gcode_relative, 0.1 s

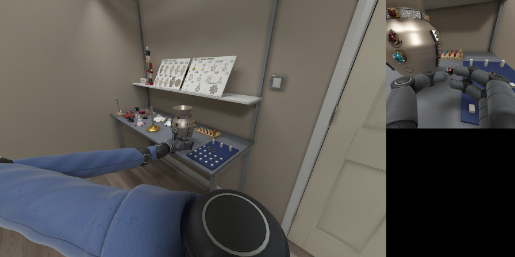R 384 -912 838, -26 -95 -18, -95 28 -11, 7, tips 0 -18 159, 15 15 161, -15 9 160. Base. Head -72 22. Camera 84 -93 1283, 28 -88 -38, -95 -31 0

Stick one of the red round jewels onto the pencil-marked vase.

G91 G1 X21.2 Y-1.1 Z-1.6 A-4.9 B2.2 C-0.6 S0.0
